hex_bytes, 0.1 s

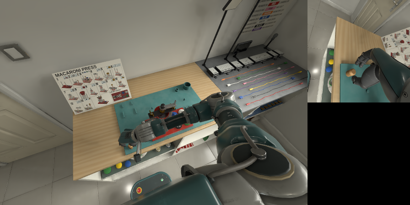R -136 678 183, 0 100 0, -99 0 15, 33, tips 15 23 124, 24 71 125, 7 71 125, -10 41 66, -21 39 59. Base. Camera 764, 0 82 57, 100 0 0

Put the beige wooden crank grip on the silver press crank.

7FB7FD803800800800A73800800800800800800800800800800800800800800800800800800
